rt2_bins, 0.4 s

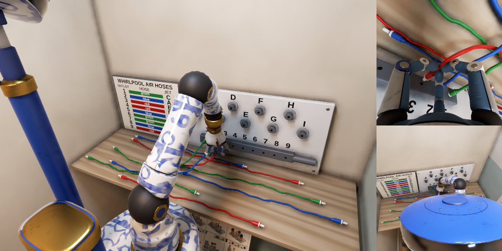R 572 31 947, 18 3 -98, -10 99 1, 7, tips 0 -11 133, 8 8 132, -10 5 134. Base. Camera -285 -366 1655, 73 46 -50, 49 -87 -7

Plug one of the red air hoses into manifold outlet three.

0 137 127 129 129 122 136 255 128 128 128 128 128 128 128 128 128 128 128 128
